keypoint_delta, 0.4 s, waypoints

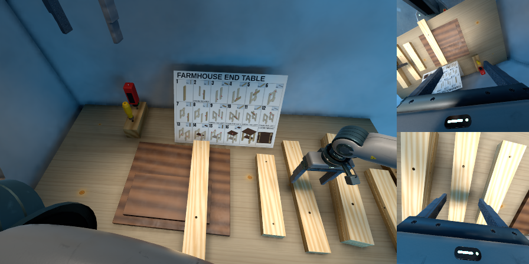R 415 697 296, 0 100 0, -100 0 7, 100. L -244 212 446, 0 100 0, -95 0 32, 128. Base. Head 19 53. Camera 802, 0 80 60, 100 0 0

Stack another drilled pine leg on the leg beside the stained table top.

R513587501502499500502500500 L500500500 B500500500
